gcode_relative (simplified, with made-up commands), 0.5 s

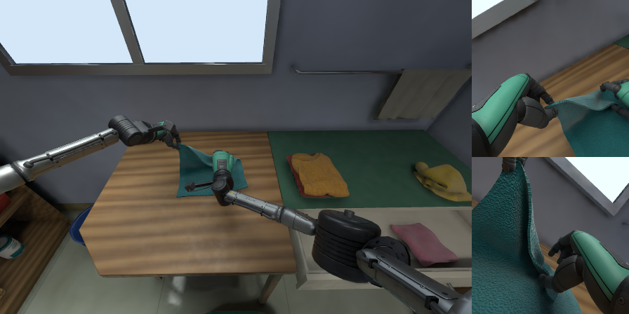R 639 69 822, 64 7 -76, 77 2 64, 25, tips 15 19 125, 15 75 125, 6 43 74, -10 40 66, -21 39 59. L 625 208 927, 17 -25 -95, -98 3 -18, 0, tips 16 -39 123, 17 -53 125, 6 -45 63, -10 -43 56, -22 -42 51. Base. Head 0 41. Camera 109 0 1375, 71 0 -70, 0 -100 0

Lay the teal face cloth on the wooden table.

T1 G91 G1 X-4.8 Y-10.3 Z-2.0 A0.0 B0.0 C0.0 S24.4
T1 M100 (thumb) -0.8 -0.4 0.0
T1 M100 (index) -0.4 0.2 0.0
